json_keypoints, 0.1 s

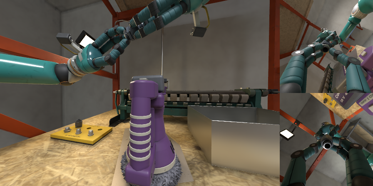R 421 6 1255, 33 89 -33, -79 7 -60, 20, tips 0 -18 144, 12 21 146, -12 16 146. L 437 46 1234, -33 -89 31, -49 -12 -87, 15, tips 0 15 144, 12 -17 146, -12 -16 146. Base. Camera 199 1 1105, 100 1 -1, 1 -100 0
{"right": {"points": [381.9, -100.2, 1294.8, 436.8, 4.8, 1267.3, 405.4, 7.5, 1243.3], "thumb": [0.0, -18.4, 144.3], "index": [11.5, 21.0, 146.2], "middle": [-11.5, 15.8, 145.5]}, "left": {"points": [477.3, 152.8, 1197.1, 428.9, 43.8, 1219.1, 445.8, 48.0, 1249.4], "thumb": [0.0, 15.5, 144.2], "index": [11.5, -17.2, 145.7], "middle": [-11.5, -16.0, 145.7]}, "base": [0.0, 0.0, 0.000]}

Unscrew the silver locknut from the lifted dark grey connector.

{"right": {"points": [379.1, -98.5, 1293.0, 426.8, 8.4, 1263.6, 413.6, 5.7, 1242.9], "thumb": [0.0, 5.0, 133.8], "index": [11.5, -2.2, 136.5], "middle": [-11.5, 2.8, 140.5]}, "left": {"points": [474.9, 152.2, 1200.0, 423.8, 45.7, 1226.0, 447.0, 43.9, 1246.3], "thumb": [0.0, 12.8, 144.2], "index": [11.5, -15.4, 145.8], "middle": [-11.5, -13.5, 145.2]}, "base": [0.1, 0.0, 0.000]}
